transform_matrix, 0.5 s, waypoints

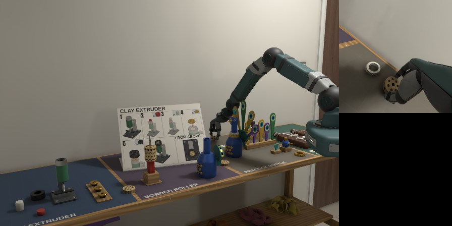R 579 -414 831, 9 8 -99, 65 -76 0, 27, tips 15 17 124, 15 75 125, 6 44 69. Base. Camera 431 1407 1328, 22 -96 -19, -98 -22 -2
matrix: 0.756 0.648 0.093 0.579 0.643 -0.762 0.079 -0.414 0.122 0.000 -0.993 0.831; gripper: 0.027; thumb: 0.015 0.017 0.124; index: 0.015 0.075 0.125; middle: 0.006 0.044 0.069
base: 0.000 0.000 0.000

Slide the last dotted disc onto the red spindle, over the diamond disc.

matrix: 0.692 0.717 0.082 0.581 0.711 -0.697 0.089 -0.339 0.121 -0.003 -0.993 0.920; gripper: 0.012; thumb: 0.016 0.031 0.122; index: 0.016 0.061 0.123; middle: 0.006 0.044 0.064
